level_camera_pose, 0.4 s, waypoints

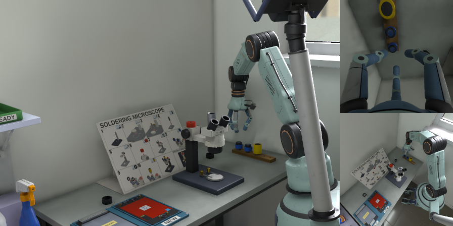R 292 548 1885, 0 100 -1, -99 0 -14, 44, tips 0 -30 147, 26 15 147, -26 15 147. Base. Camera 673, -1 24 97, 100 4 0
R573637721500600499401500486044t500500500i500500500m500500500 B500500500

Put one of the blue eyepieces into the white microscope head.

R574645725500600500401500486044
